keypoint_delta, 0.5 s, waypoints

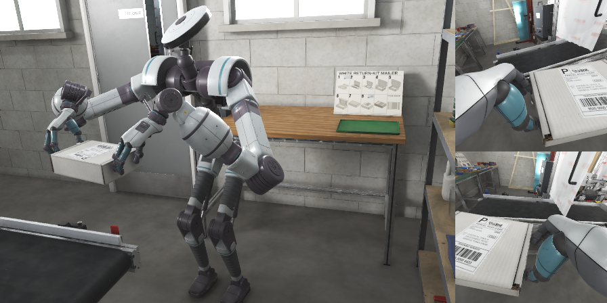R -609 466 1444, 32 91 -27, -62 -1 -78, 69, tips 14 15 152, 27 103 155, 6 105 154. L -363 467 1292, -39 91 17, 42 1 91, 71, tips 15 -14 152, 27 -105 155, 6 -105 154. Base. Camera 1519, -2 33 95, 100 5 0

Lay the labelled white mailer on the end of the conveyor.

R505500499503499503499499494t507496501i503501500m500500500 L497500504503500504497499497t506502501i503501500m500501500 B508489571
